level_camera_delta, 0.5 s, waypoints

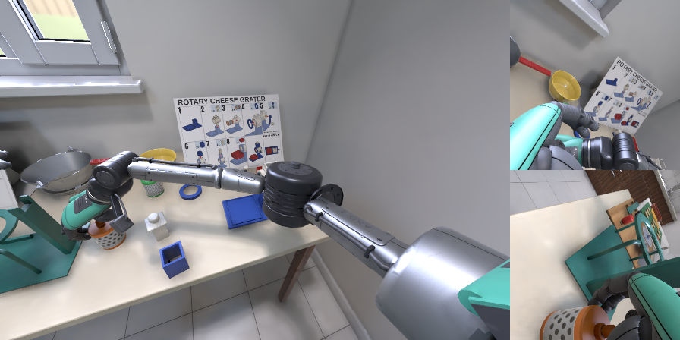R -365 412 255, -17 94 29, -86 0 -51, 55, tips 15 10 125, 24 81 126, 6 79 125, -10 40 66, -22 40 60. L -376 164 174, 94 21 25, 30 -26 -92, 83, tips 15 2 124, 24 -95 126, 6 -95 125, -10 -40 66, -21 -39 60. Base. Camera 471, 4 62 78, 100 -6 0

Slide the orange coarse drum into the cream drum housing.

R500494499500500500480t501527495i499486498m500487496r500500497l501500497 L500500500500500500499t501501500i500500500m500500500r500500499l500500500
